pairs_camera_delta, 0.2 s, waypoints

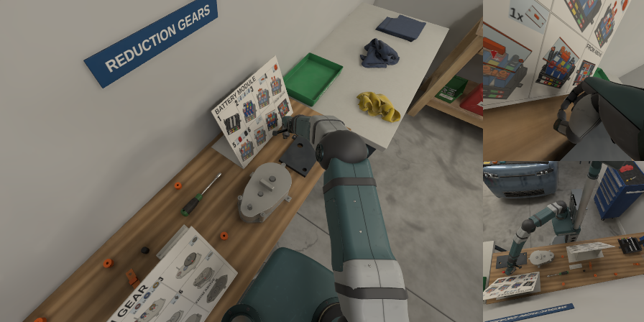R 203 -130 1040, 0 50 87, 1 -87 50, 0, tips 18 35 106, 19 56 108, 6 44 65. Base. Head 38 59. Camera 841, 0 -51 -86

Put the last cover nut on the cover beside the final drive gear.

position x=-1 y=-12 z=-30 rotation rx=+0.0 ry=+0.1 rz=+0.0 thumb thumb_x=+1 thumb_y=+3 thumb_z=-2 index index_x=+1 index_y=-4 index_z=-2 middle middle_x=+0 middle_y=+0 middle_z=+0 | base forward=+0 left=+0 turn_left=+0.0
